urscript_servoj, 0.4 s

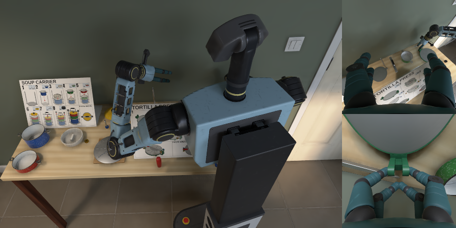R joints 35 37 -48 79 45 -72 -66, 540 -263 68, 21 2 -98, -8 100 0, 31, tips 19 -24 130, 19 23 130, -19 5 130, -19 -5 130. L joints 22 33 8 140 70 -97 90, 438 169 453, 58 -58 -57, -71 -70 0, 112, tips 19 66 131, 19 -66 131, -19 -66 131, -19 66 131. Torso joints 828. Base. Camera -436 334 1080, 68 -18 -71, -29 -96 -4
servoj([0.6024, 0.6544, -0.8322, 1.3809, 0.7782, -1.2625, -1.1470]) # right
rq_move(185) # right
set_thumb([0.019, -0.024, 0.130]) # right
set_index([0.019, 0.023, 0.130]) # right
set_middle([-0.019, 0.005, 0.130]) # right
set_ring([-0.019, -0.005, 0.130]) # right
servoj([0.3879, 0.5713, 0.1450, 2.4444, 1.2142, -1.6901, 1.5743]) # left
rq_move(0) # left
set_thumb([0.019, 0.066, 0.131]) # left
set_index([0.019, -0.066, 0.131]) # left
set_middle([-0.019, -0.066, 0.131]) # left
set_ring([-0.019, 0.066, 0.131]) # left
set_torso([0.828])
set_base([0.000, 0.000, 0.0000])

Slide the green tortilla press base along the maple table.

servoj([0.6001, 0.6404, -0.9113, 1.4820, 0.8108, -1.2569, -1.3794]) # right
rq_move(219) # right
set_thumb([0.019, 0.004, 0.118]) # right
set_index([0.019, -0.019, 0.106]) # right
set_middle([-0.019, -0.031, 0.100]) # right
set_ring([-0.019, 0.031, 0.100]) # right
servoj([0.3873, 0.5712, 0.1469, 2.4457, 1.2156, -1.6907, 1.5745]) # left
set_base([0.000, 0.000, -0.0006])
